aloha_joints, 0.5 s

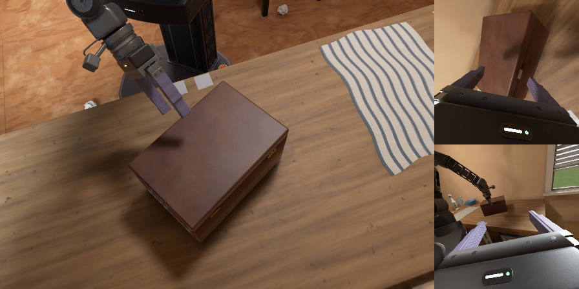R joints -62 -44 -89 109 16 77 74, 394 -312 321, 34 92 -19, 94 -34 2, 110. L joints -27 13 -29 127 103 -57 35, 462 392 195, 21 66 -72, -22 -68 -70, 110. Torso joints 531. Camera 740 680 791, -37 -25 -90, -45 89 -6
[-0.477, 0.223, -0.503, 2.218, 1.798, -0.986, 0.611, 1.00, -1.075, -0.776, -1.555, 1.900, 0.285, 1.335, 1.287, 1.00, 0.531]

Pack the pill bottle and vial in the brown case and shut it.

[-0.560, 0.123, -0.435, 2.210, 1.899, -1.152, 0.538, 1.00, -1.074, -0.775, -1.554, 1.900, 0.285, 1.335, 1.287, 1.00, 0.531]
